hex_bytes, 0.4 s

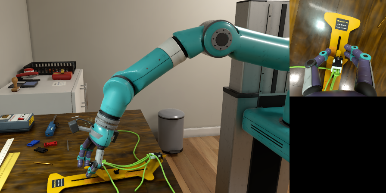R -151 359 609, -41 91 -12, -49 -10 87, 30, tips 0 -23 123, 10 22 123, -10 21 123. Camera 1149, 0 26 96, 100 0 0

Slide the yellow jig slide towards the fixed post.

66A79E73D800800800B9C80080A7F4800800800800800800
